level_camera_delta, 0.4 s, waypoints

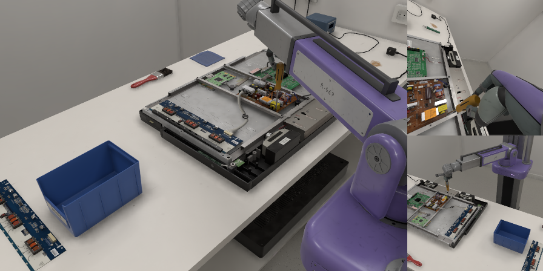R 246 550 1119, 0 100 1, 100 0 -7, 2, tips 15 30 122, 16 62 122, 7 32 70, -8 29 64, -17 30 57. Camera 1596, -1 59 80, 100 2 0

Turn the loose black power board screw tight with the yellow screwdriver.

R500497500500489500498t505532485i506469488m500500501r500500499l501500501
